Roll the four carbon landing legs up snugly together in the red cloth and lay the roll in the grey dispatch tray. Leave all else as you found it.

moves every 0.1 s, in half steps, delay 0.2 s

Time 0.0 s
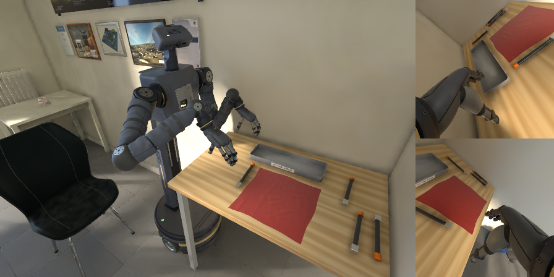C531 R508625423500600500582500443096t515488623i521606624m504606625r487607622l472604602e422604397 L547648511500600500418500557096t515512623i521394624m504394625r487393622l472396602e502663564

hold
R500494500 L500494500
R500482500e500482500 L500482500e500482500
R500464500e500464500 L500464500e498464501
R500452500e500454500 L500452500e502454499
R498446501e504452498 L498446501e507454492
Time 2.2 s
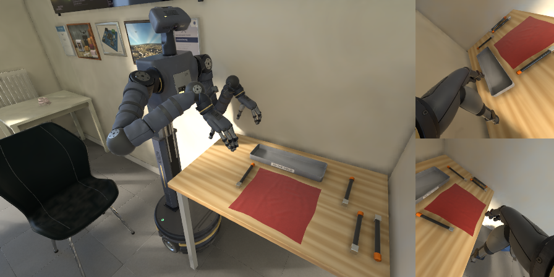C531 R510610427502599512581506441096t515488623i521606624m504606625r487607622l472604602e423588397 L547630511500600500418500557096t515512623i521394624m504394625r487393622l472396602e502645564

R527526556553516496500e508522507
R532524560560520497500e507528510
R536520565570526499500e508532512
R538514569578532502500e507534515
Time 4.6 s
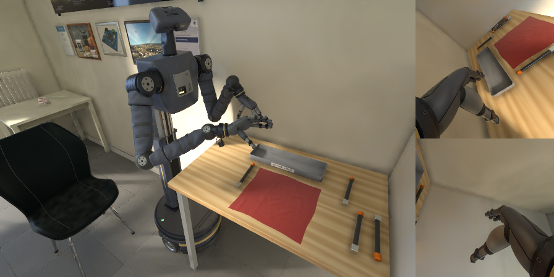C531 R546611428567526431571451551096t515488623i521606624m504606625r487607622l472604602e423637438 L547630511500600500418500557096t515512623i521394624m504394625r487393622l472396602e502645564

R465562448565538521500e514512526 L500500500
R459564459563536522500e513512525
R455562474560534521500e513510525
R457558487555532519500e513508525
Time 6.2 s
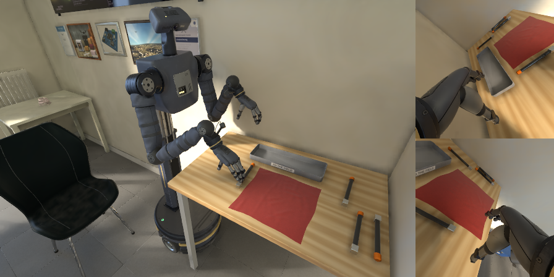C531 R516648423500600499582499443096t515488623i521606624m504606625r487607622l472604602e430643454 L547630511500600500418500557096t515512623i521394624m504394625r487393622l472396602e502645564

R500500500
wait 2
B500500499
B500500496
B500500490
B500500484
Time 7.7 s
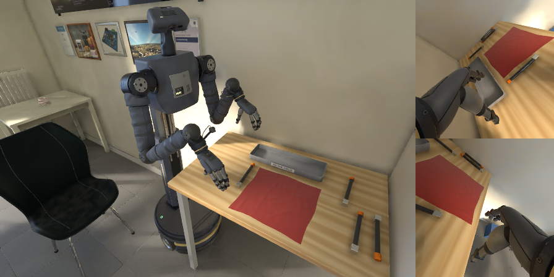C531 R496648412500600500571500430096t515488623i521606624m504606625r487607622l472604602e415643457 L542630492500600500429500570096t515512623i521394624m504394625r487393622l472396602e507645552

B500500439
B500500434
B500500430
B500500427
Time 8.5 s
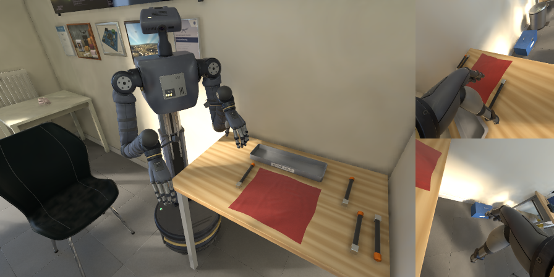C531 R444648399500600500539500408096t515488623i521606624m504606625r487607622l472604602e387643473 L518630456500600500462500592096t515512623i521394624m504394625r487393622l472396602e508645523

B500500416
B500500414
B500500414
L500500500 B500500413
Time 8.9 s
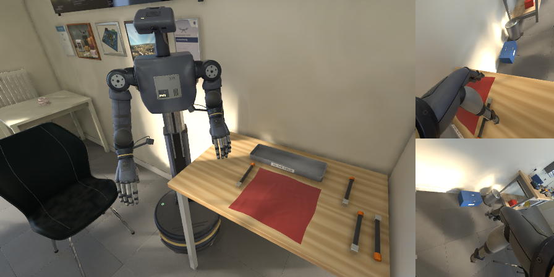C531 R411648402500600500515500401096t515488623i521606624m504606625r487607622l472604602e373643488 L497630438500600500486500599096t515512623i521394624m504394625r487393622l472396602e504645506

B500500413
B500500413
B500500414
B500500415
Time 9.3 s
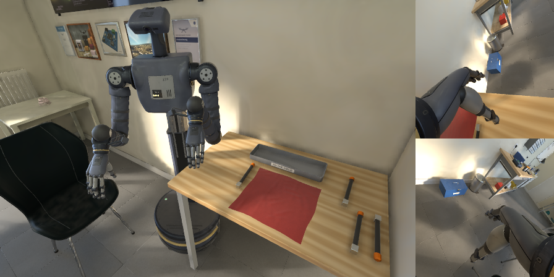C531 R378648414500600500488500401096t515488623i521606624m504606625r487607622l472604602e364643506 L470630427500600500512500599096t515512623i521394624m504394625r487393622l472396602e495645490

B500500417
B500500419
B500500421
B500500423
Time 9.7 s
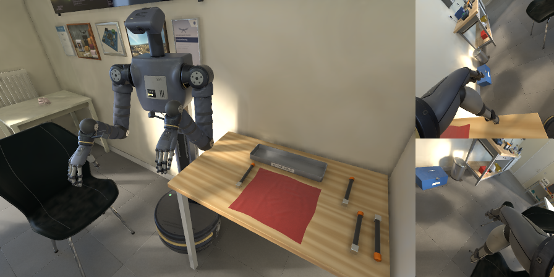C531 R350648433500600500464500407096t515488623i521606624m504606625r487607622l472604602e360643526 L443630422500600500536500593096t515512623i521394624m504394625r487393622l472396602e482645478

B500500427
B500500430
B500500434
R502498499 B500500437
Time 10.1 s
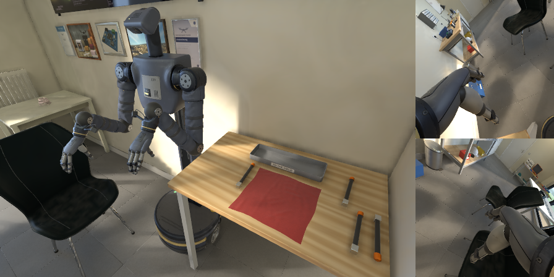C531 R330648456500600500444500417096t515488623i521606624m504606625r487607622l472604602e360643544 L418630424500600500556500583096t515512623i521394624m504394625r487393622l472396602e469645469

B500500442
B500500446
L502500499 B500500451
B500500456
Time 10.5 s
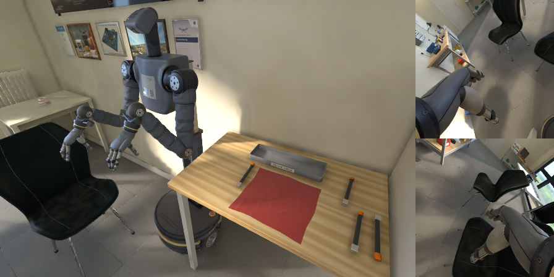C531 R318648477500600500429500429096t515488623i521606624m504606625r487607622l472604602e364643557 L398630430500600500571500571096t515512623i521394624m504394625r487393622l472396602e458645465

B500500462
B500500467
R501500497 B500500472
L502500499 B500500477
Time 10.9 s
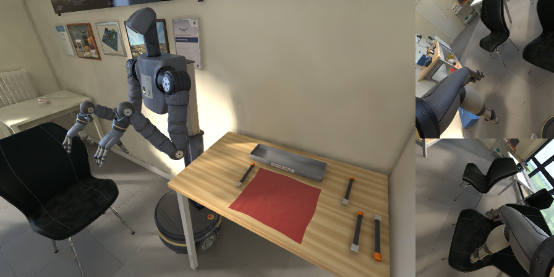C531 R312648493500600499421500439096t515488623i521606624m504606625r487607622l472604602e367643566 L385630436500600500579500561096t515512623i521394624m504394625r487393622l472396602e449645463

B500500483
L502500499 B500500489
B500500495
hold
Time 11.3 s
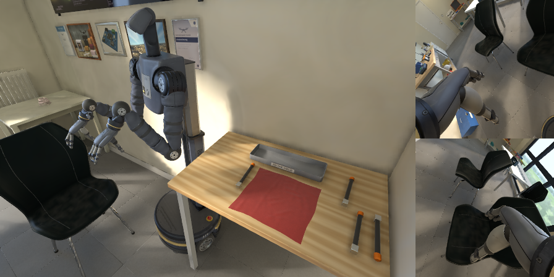C531 R310648501500600500417500444096t515488623i521606624m504606625r487607622l472604602e369643570 L380630440500600500583500556096t515512623i521394624m504394625r487393622l472396602e446645463

B500500499
B500500497
R500500500 B500500495
B500500493
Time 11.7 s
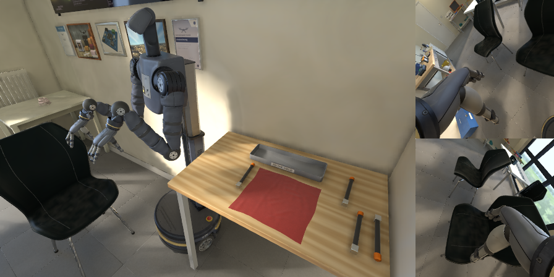C531 R310648502500600500417500444096t515488623i521606624m504606625r487607622l472604602e369643570 L379630440500600500583500556096t515512623i521394624m504394625r487393622l472396602e445645463

B500500492
B500500491
B500500489
B500500488
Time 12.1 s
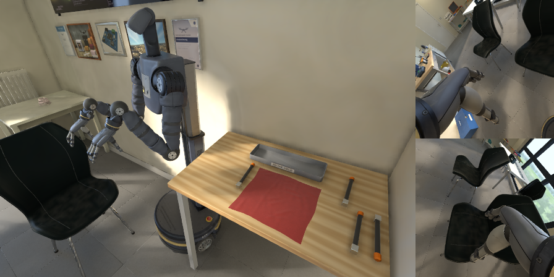C531 R309648504500600500416500446096t515488623i521606624m504606625r487607622l472604602e370643572 L377630441500600500584500554096t515512623i521394624m504394625r487393622l472396602e444645463

B500500487
B500500486
B500500485
B500500484
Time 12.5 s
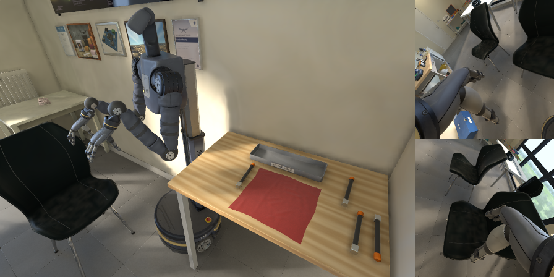C531 R308648509500600500414500449096t515488623i521606624m504606625r487607622l472604602e372643574 L374630444500600500586500551096t515512623i521394624m504394625r487393622l472396602e441645463

B500500484
B500500483
B500500483
B500500482
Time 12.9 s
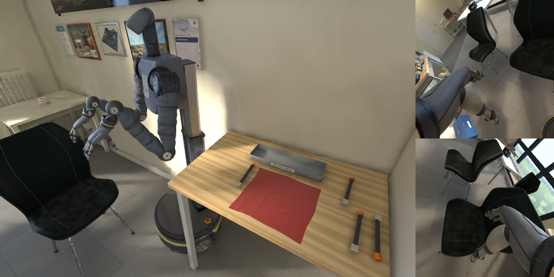C531 R307648515500600500412500453096t515488623i521606624m504606625r487607622l472604602e374643578 L370630447500600500589500547096t515512623i521394624m504394625r487393622l472396602e438645463

B500500482
B500500482
B500500483
B500500483
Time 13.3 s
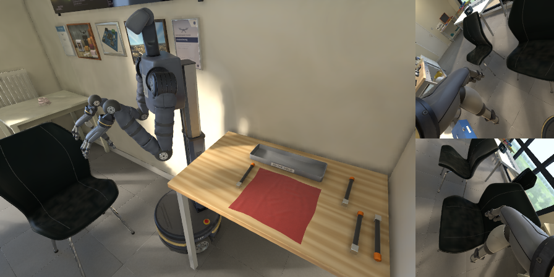C531 R306648523500600500409500458096t515488623i521606624m504606625r487607622l472604602e376643581 L365630451500600500591500542096t515512623i521394624m504394625r487393622l472396602e434645463

B500500483
B500500483
B500500484
B500500485
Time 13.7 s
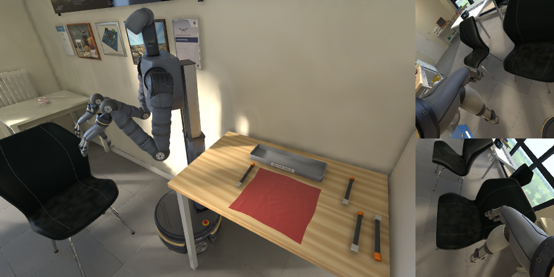C531 R306648529500600500407500463096t515488623i521606624m504606625r487607622l472604602e379643584 L361630455500600500593500537096t515512623i521394624m504394625r487393622l472396602e430645463

B500500486
B500500487
B500500488
B500500489
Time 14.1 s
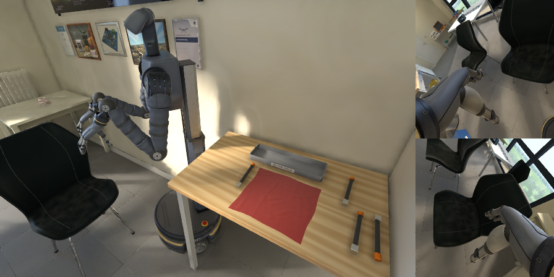C531 R306648535500600500406500467096t515488623i521606624m504606625r487607622l472604602e381643587 L358630458500600500594500533096t515512623i521394624m504394625r487393622l472396602e427645464

B500500490
B500500491
B500500493
B500500495
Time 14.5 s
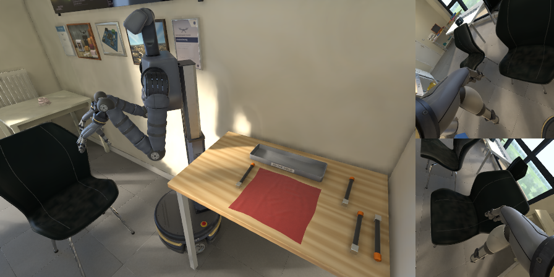C531 R306648540500600500405500470096t515488623i521606624m504606625r487607622l472604602e383643589 L355630461500600500595500530096t515512623i521394624m504394625r487393622l472396602e425645464

B500500496
hold
hold
hold
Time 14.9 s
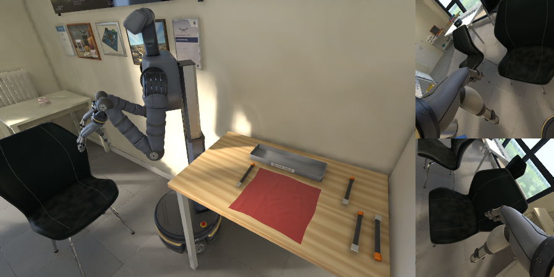C531 R306648542500600500404500472096t515488623i521606624m504606625r487607622l472604602e384643589 L354630462500600500596500528096t515512623i521394624m504394625r487393622l472396602e425645464

hold
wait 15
B501500502
B502500505
B504500509
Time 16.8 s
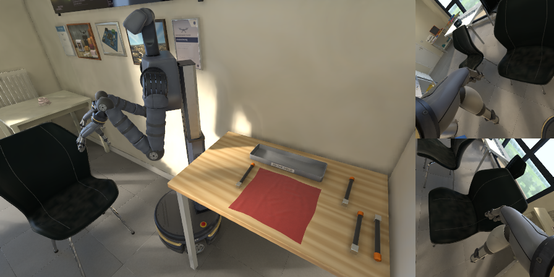C531 R306648542500600500404500472096t515488623i521606624m504606625r487607622l472604602e383643589 L354630462500600500596500528096t515512623i521394624m504394625r487393622l472396602e425645464

B506500512
B507500514
B507500516
B508500516
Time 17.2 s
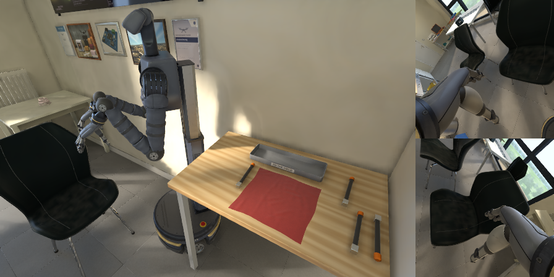C531 R304648537500600500405500469096t515488623i521606624m504606625r487607622l472604602e379643587 L354630459500600500595500531096t515512623i521394624m504394625r487393622l472396602e425645463

B508500516
B507500515
B506500514
B505500512
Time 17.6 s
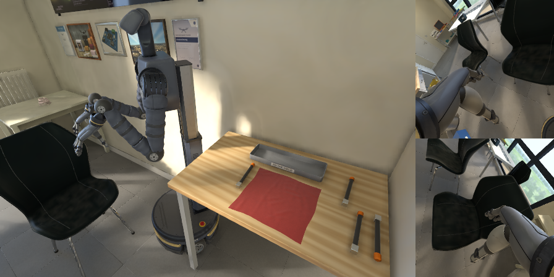C531 R301648529500600500407500464096t515488623i521606624m504606625r487607622l472604602e374643583 L355630454500600500593500536096t515512623i521394624m504394625r487393622l472396602e425645461

B504500509
B502500506
hold
hold
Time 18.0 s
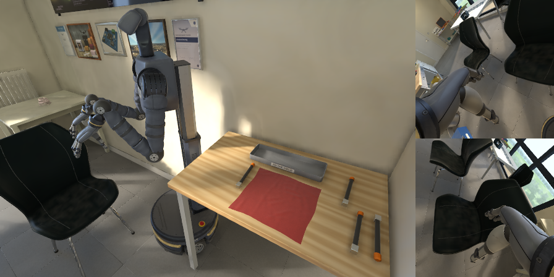C531 R299648525500600500408500462096t515488623i521606624m504606625r487607622l472604602e371643581 L355630451500600500592500538096t515512623i521394624m504394625r487393622l472396602e425645461

hold
hold
hold
hold
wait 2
